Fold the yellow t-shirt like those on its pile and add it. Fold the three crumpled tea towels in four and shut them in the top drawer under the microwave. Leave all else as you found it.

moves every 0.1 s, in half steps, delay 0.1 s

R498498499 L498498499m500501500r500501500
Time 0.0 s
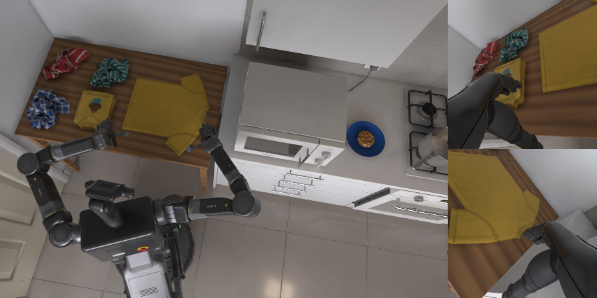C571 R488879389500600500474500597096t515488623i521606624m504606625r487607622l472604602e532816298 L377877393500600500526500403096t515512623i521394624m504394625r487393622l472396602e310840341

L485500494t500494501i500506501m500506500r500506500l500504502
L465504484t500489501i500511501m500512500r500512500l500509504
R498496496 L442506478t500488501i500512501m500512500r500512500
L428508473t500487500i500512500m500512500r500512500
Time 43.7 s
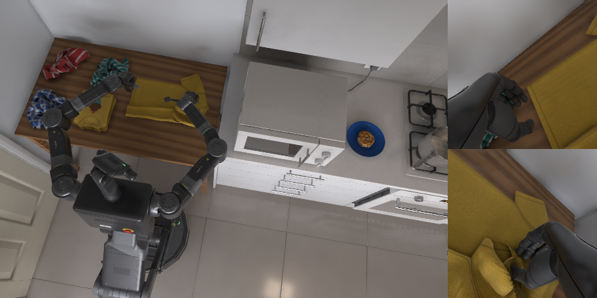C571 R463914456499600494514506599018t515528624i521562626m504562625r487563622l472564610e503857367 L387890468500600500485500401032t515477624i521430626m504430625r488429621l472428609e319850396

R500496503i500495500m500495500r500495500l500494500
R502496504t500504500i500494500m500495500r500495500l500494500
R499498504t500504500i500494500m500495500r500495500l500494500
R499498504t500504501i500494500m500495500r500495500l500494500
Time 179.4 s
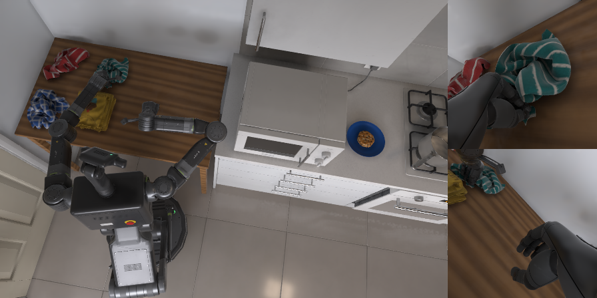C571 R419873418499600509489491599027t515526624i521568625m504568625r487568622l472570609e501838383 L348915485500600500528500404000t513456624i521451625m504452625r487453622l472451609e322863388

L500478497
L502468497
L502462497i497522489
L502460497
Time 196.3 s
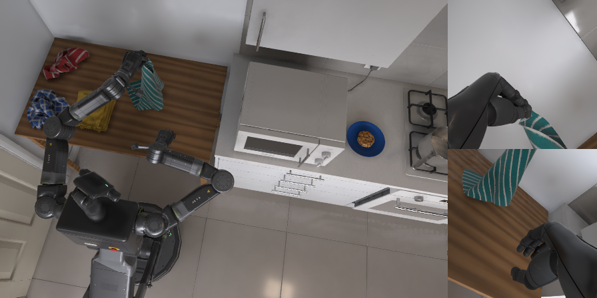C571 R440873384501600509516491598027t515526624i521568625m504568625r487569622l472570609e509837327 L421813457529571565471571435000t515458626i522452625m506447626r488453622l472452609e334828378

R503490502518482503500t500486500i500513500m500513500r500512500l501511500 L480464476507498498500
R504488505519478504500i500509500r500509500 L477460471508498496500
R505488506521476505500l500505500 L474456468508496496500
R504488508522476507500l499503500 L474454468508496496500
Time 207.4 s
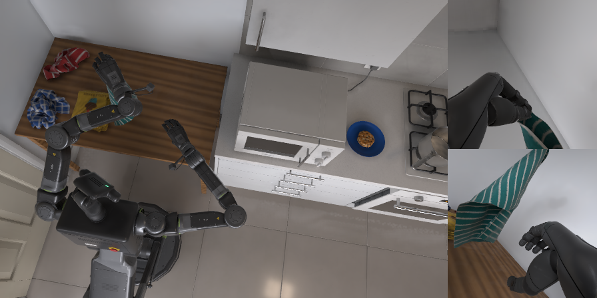C571 R445863394458571557458430557057t515510624i521583625m504583625r487583622l472585609e523850291 L395767427449538577521593468000t515457626i522451625m506446627r488453622l472452609e353800360

R490502500498504506500
R484504501495508511500
R482504501494512515500
R480502503493514517500
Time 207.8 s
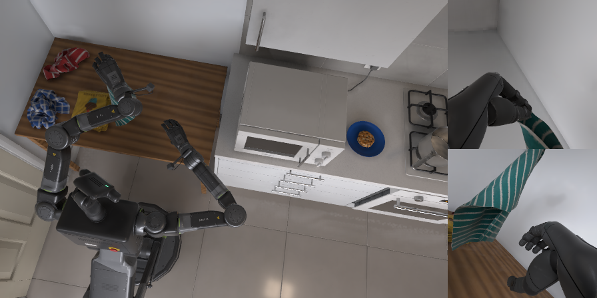C571 R444864394457570557464429560057t515510624i521583625m504583625r487583622l472585609e523851292 L395767427449538577521593468000t515457626i522451625m506446627r488453622l472452609e353800360

R478504503490514520500
R476504502491516523500e496526519
R476506502490518525500
R473506503490520525500
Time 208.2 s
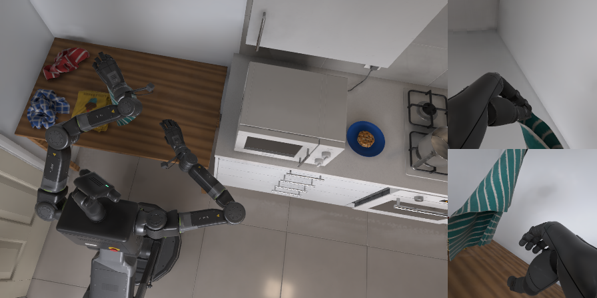C571 R439865395453567557481429568057t515510624i521583625m504583625r487583622l472585609e522857296 L395767427449538577521593468000t515457626i522451625m506446627r488453622l472452609e353800360

R472506504488520526500
R472506504488520526500
R472508504487522528500
R469508505487522528500
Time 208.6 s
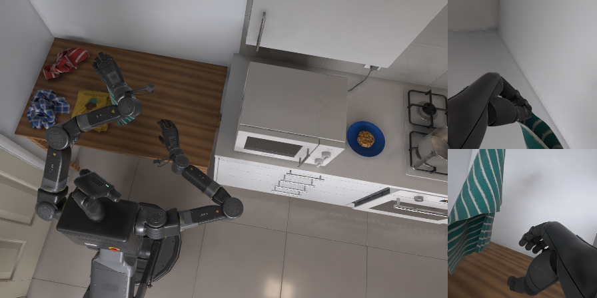C571 R434867396449563559505434575057t515510624i521583625m504583625r487583622l472585609e520864302 L395767426449538577521593468000t515457626i522451625m506446627r488453622l472452609e353800360

R469508505488522531500
R469508505488522531500
R468510504487522528500
R468508504487522528500
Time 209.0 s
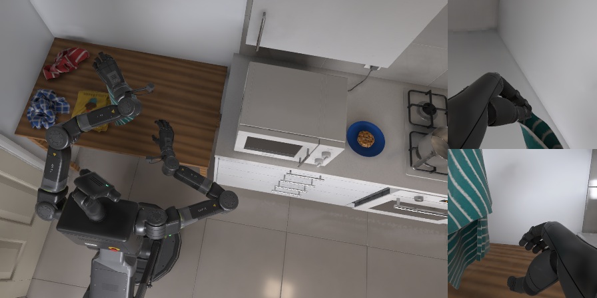C571 R428869398445557561530445578057t515510624i521583625m504583625r487583622l472585609e515874311 L395767427449538577521593468000t515457626i522451625m506446627r488453622l472452609e353800360

R468508504486522529500
R470508503487522528500
R470508503487522528500e451536546
R470508503487522528500
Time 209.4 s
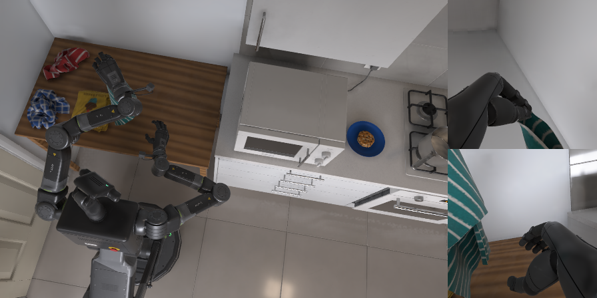C571 R422871399444551565552461576057t515510624i521583625m504583625r487583622l472585609e506883322 L395767427449538577521593468000t515457626i522451625m506446627r488453622l472452609e353800360

R470508503488520526500
R470508503488518523500
R475506504489518522500
R475506504489518522500
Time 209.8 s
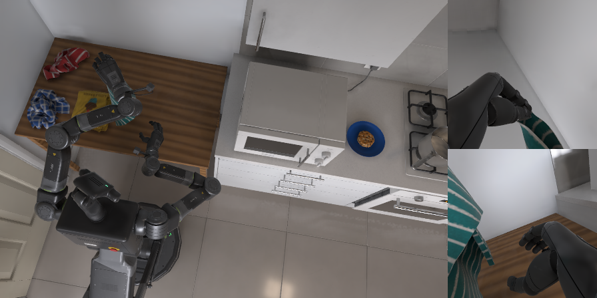C571 R417872400444547569568479570057t515510624i521583625m504583625r487583622l472585609e495890330 L395767427449538577521593468000t515457626i522451625m506446627r488453622l472452609e353800360

R476506502490516520500
R479504502491514519500
R482504501493512517500e464512518
R484504501494512515500
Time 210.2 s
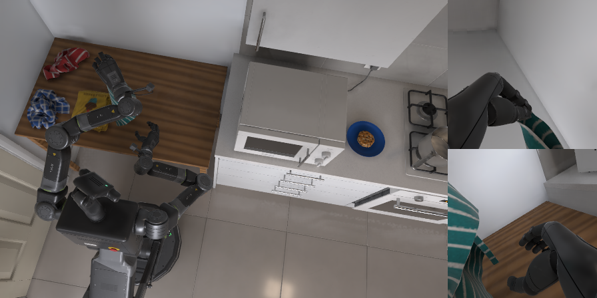C571 R412874401446544572578494563057t515510624i521583625m504583625r487583622l472585609e485896336 L395767427449538577521593468000t515457626i522451625m506446627r488453622l472452609e353800359

R488500499
hold
hold
R498498499
hold
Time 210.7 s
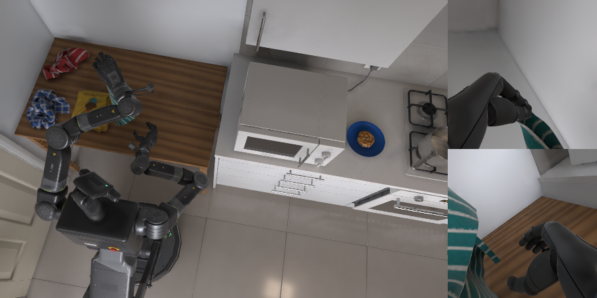C571 R411874401446542573580500559057t515510624i521583625m504583625r487583622l472585609e480897338 L395767426449538577521593468000t515457626i522451625m506446627r488453622l472452609e353800359

hold
R500498500
hold
hold
R498498499
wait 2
R491498509t500505500i500495500m500495500r500495500l500496500
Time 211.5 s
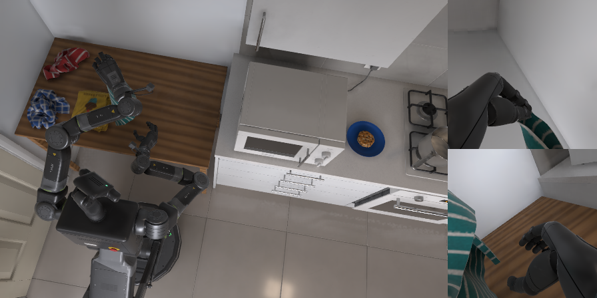C571 R411874401446542573580500559057t515510624i521583625m504583625r487583622l472585609e481897338 L395767427449538577521593468000t515457626i522451625m506446627r488453622l472452609e353800359

R483498520t501510500m500498500l500495500
R479498529t500502500i500498500r500498500l500499500
R476498532t500505500i500497500m500498500r500499500l500499500
R474496536t501516497i500491499m500494499e477492521
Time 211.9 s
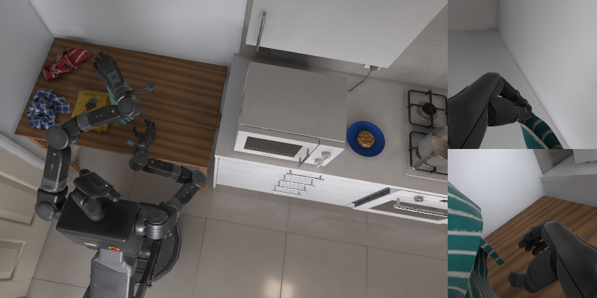C571 R408875406446543573580500559048t515516624i521579625m504580625r487579622l472582609e478897340 L395767427449538577521593468000t515457626i522451625m506446627r488453622l472452609e353800359

R472498539t500502500i500498500m500499500r500499500e476490522
R472500539t500495500i500502500m500500501e476492520
R471504536t499490501e474496516
R472506534e475498514
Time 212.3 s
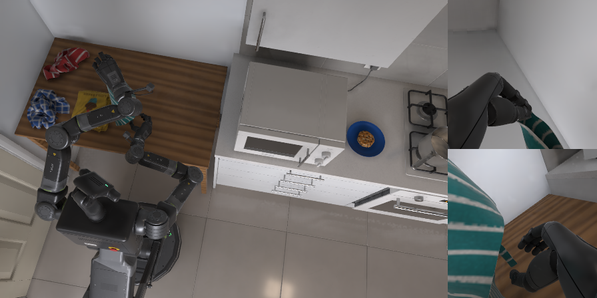C571 R403875414446543573580500559043t515519624i521576625m504578626r487579622l472581609e473895344 L395767427449538577521593468000t515457626i522451625m506446627r488453622l472452609e353800359

R474508533i500501500e476498512
R477508528m500500499
R482506521
R489504512
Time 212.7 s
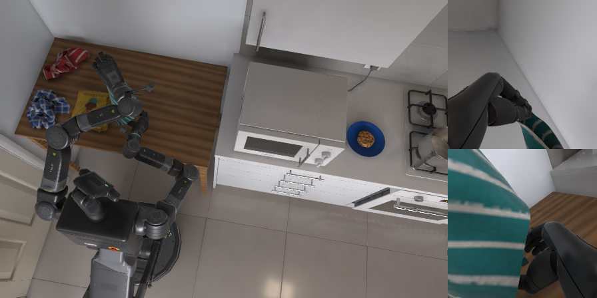C571 R398877421446543573580500559046t515516624i521577625m504578625r487579622l472581609e468895347 L395767427449538577521593468000t515457626i522451625m506446627r488453622l472452609e353800359

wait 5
R500498497
hold
hold
R500496497
hold
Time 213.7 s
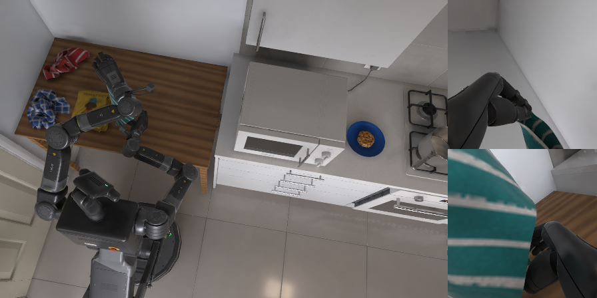C571 R397877422446542573580500559046t515516624i521577625m504578625r487579622l472581609e467895347 L395767427449538577521593468000t515457626i522451625m506446627r488453622l472452609e353800359

Rt500503500i500497500m500498500r500497500l500498500
Rt500505500i500495500m500496500r500495500l500496500
R498498499m500496500r500495500l500496500
Rt500504500i500495500m500496500r500495500l500496500
Rt500503500i500495500m500496500r500495500l500496500
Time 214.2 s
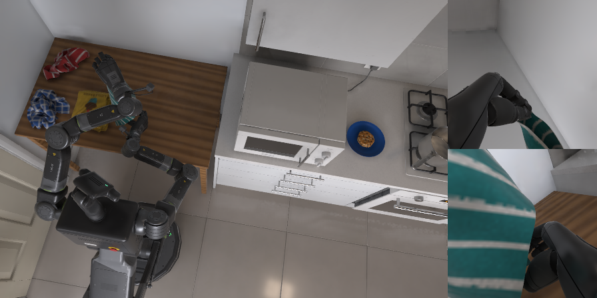C571 R397877422446542573580500559038t515520624i521573625m504574625r487574622l472577609e467895347 L395767427449538577521593468000t515457626i522451625m506446627r488453622l472452609e353800359

Rt500503500i500495500m500496500r500495500l500495500
Rt500503500i500495500m500496500r500495500l500495500
Rt500504500i500495500m500496500r500495500l500495500
Rt500504500i500495500m500496500r500495500l500495500
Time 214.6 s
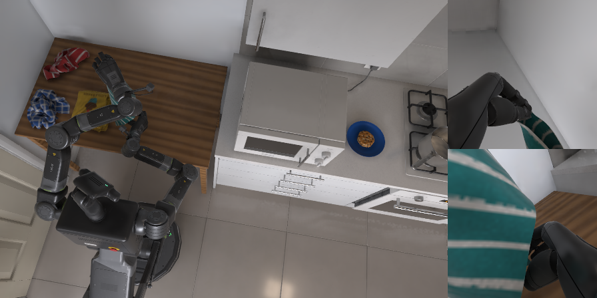C571 R397877422446542573580500559029t515524624i521566625m504569625r487567622l472571609e467895347 L395767427449538577521593468000t515457626i522451625m506446627r488453622l472452609e353800359

Rt500504500i500495500m500496500r500495500l501494500
Rt500504500i500495500m500496500r500495500l501494500
Rt500504500i500495500m500496500r500495500l500494500
Rt500504500i500495500m500496500r500495500l500494500
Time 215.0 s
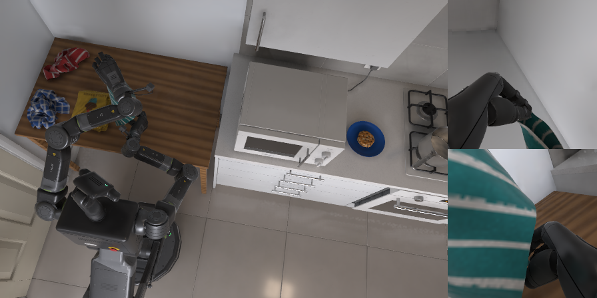C571 R397877422446542573580500559019t515528624i521560625m504564625r487561622l473564609e467895347 L395767427449538577521593468000t515457626i522451625m506446627r488453622l472452609e353800359

Rt500504500i500495500m500496500r500494500l500494500
Rt500504500i500495500m500496500r500494500l500494500
Rt500504500i500494500m500496500r500494500l500494500
Rt499505500m500496500
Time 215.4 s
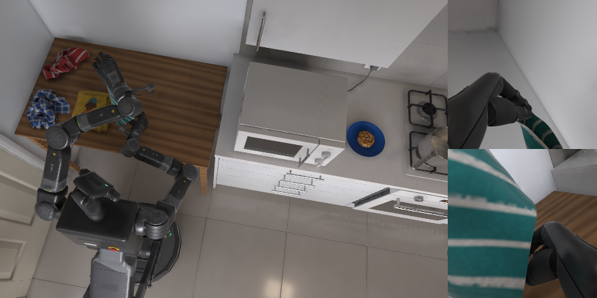C571 R397877422446542573580500559008t516533624i521554626m504559625r487554622l472556610e467895347 L395767427449538577521593468000t515457626i522451625m506446627r488453622l472452609e353800359

Rt499505500m500496500
Rt500505500i500497499m500496500r500498500l500498500
Rt500505500i500495499m500495500r500496500l500496500
Rt500506500m500495500
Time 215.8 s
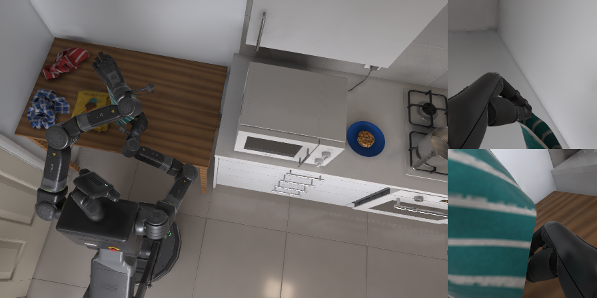C571 R397877422446542573580500559001t515537625i521552626m504555625r487550622l472552610e467895347 L395767427449538577521593468000t515457626i522451625m506446627r488453622l472452609e353800359

Rt500508500m500495500
Rt500504498i499498499m500494499
Rt501513496i499494498m500496498
Rt503528488i498486494m500492495
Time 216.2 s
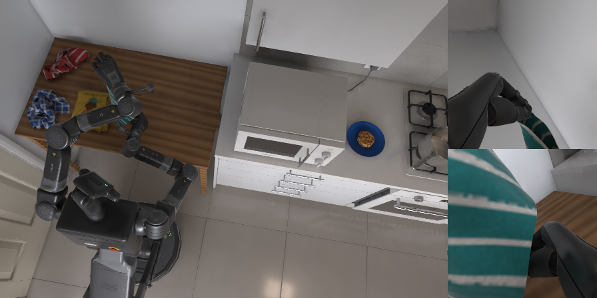C571 R397877422446542573580500559000t514535626i521549625m504551626r487547622l472549610e467895347 L395767427449538577521593468000t515457626i522451625m506446627r488453622l472452609e353800359

Rt505542480i498481490m501490494
Rt506544477i497478489m501489494
hold
hold
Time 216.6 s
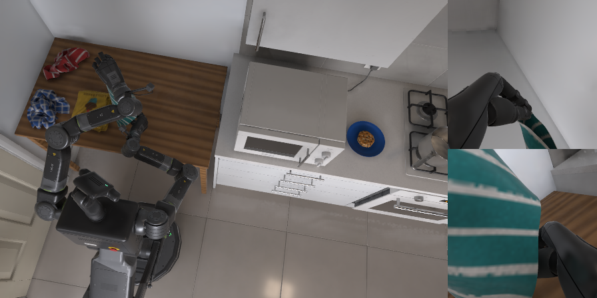C571 R397877422446542573580500559000t514542624i521550626m503551626r487547622l472549610e467895347 L395767427449538577521593468000t515457626i522451625m506446627r488453622l472452609e353800359

Rt506537479
hold
hold
hold
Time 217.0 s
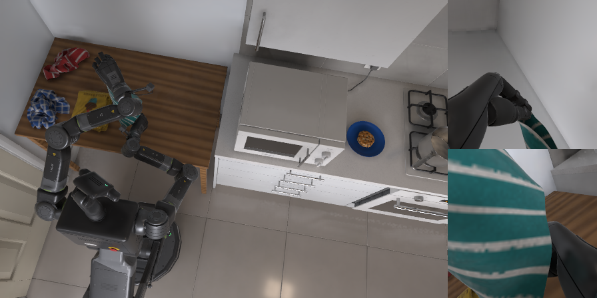C571 R397877422446542573580500560000t514543624i522550626m502550625r487547622l472549610e467895347 L395767427449538577521593468000t515457626i522451625m506446627r488453622l472452609e353800359

hold
hold
hold
R506494502497498498500 L494498495498506499500
